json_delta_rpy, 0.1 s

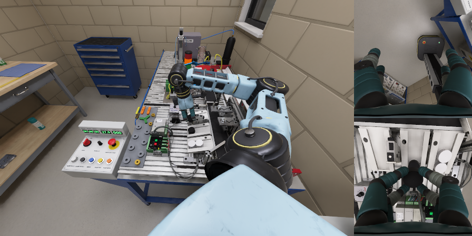R 351 -398 157, -20 -18 -96, -70 72 1, 16, tips 19 -15 130, 19 17 131, -19 15 130, -19 -14 130. L 380 301 304, 0 0 -100, 0 -100 0, 112, tips 19 66 131, 19 -66 131, -19 -66 131, -19 66 131. Base. Head -46 46. Camera 111 -57 572, 48 -50 -72, -72 -70 0

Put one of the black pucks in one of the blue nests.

{"right": {"position": {"x": -11.1, "y": -15.6, "z": 8.0}, "rotation": {"roll": 2.2, "pitch": -2.8, "yaw": 1.2}, "grip": 0.00, "index": {"index_x": 0.0, "index_y": 1.0, "index_z": 0.0}}}
